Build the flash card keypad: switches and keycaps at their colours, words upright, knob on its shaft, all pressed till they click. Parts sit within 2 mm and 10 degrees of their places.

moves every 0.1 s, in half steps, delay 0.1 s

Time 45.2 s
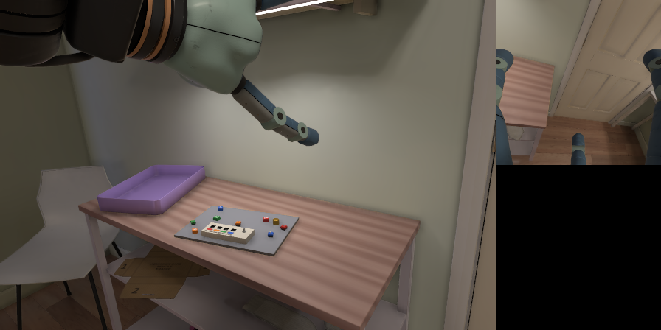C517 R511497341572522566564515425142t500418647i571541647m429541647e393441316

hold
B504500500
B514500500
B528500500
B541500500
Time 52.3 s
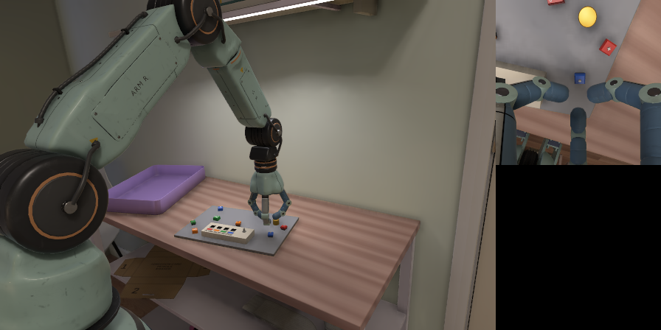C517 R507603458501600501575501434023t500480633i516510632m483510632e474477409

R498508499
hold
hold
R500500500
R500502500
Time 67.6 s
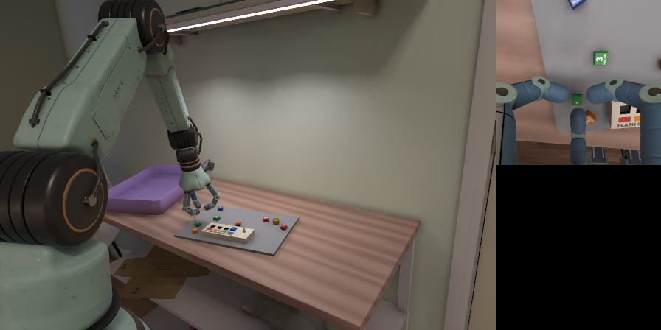C517 R454602485505600508549505413022t500480631i516509631m484509631e446477422

R489498482490500506500t500500501i500500501m500500501
R496500495496500502500i501501501m499501501
R500500500
hold
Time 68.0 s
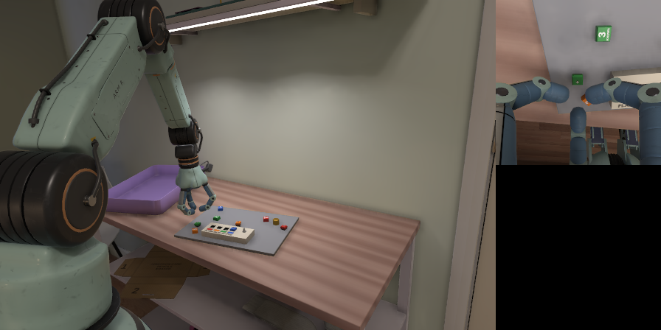C517 R452602482501600502549501413021t500480632i516509632m484509632e446477422

hold
R500500500500494500500
R500500500500486500500
R500500500500468500500
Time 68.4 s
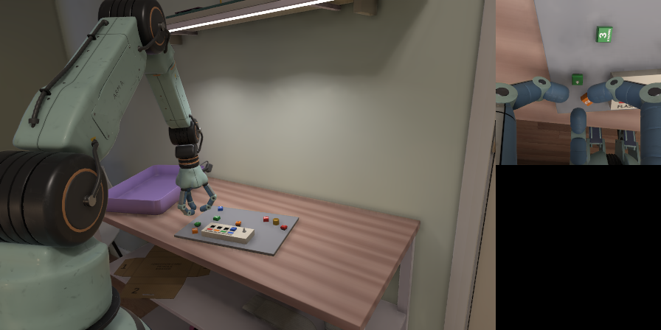C517 R452602482501600502556501417023t500480632i517510632m483510632e447477421

R500500500500448500500
R500500500497432501500
R500500500497422501500
R500502500500420500500
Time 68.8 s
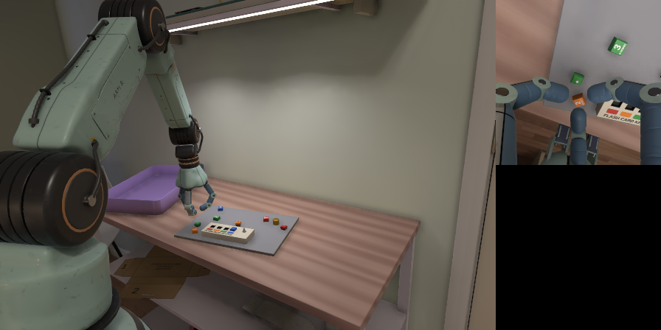C517 R452602482501600501590500456023t500480632i517510632m483510632e447477422

R500504500500422500500
R500514500500436500500
R500522500500454500500
R500520500500474500500
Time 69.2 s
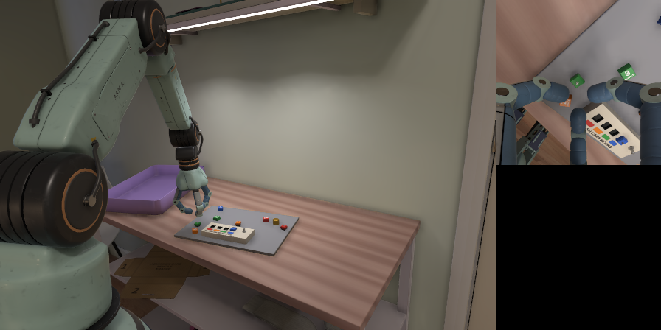C517 R452604482501600502600499495023t500480632i517510632m483510632e447478423

R500514500
R500508500
R500502500500500500500
hold
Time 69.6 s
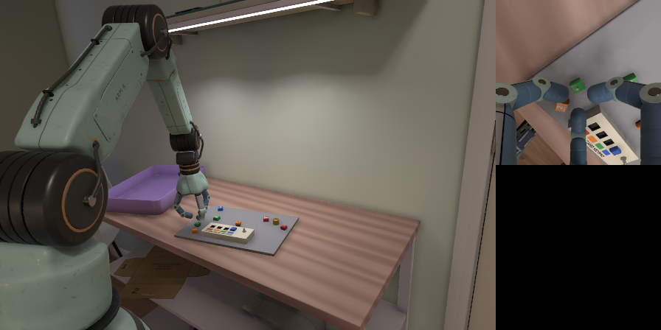C517 R452606482501600502600499499023t500480632i517510632m483510632e447479424

hold
R500508500
R500518500
R500524500
R500524500
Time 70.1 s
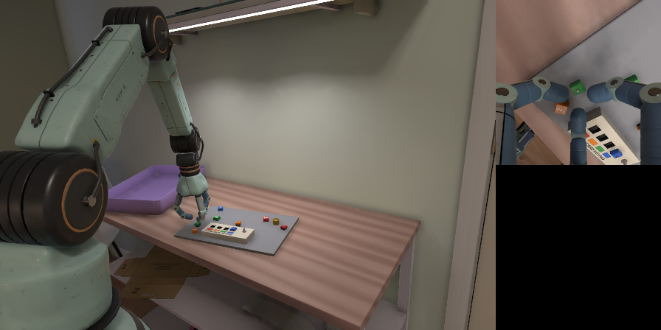C517 R452609482501600502600499499023t500480632i517510632m483510632e447481425

R500518500
R500510500t500505500i496498500m504498500
R500506500
R500504500
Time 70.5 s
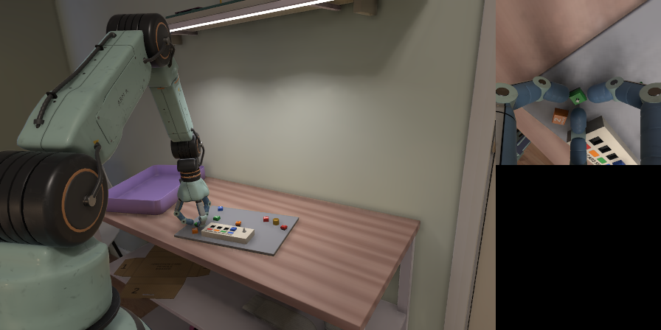C517 R452612482501600502600499499017t500484632i514508632m485509632e447483426

Rt500504500i496498500m504498500
Rt500499500i496498500m499500500
Ri496498500
Rt500500499i501500500m500499500
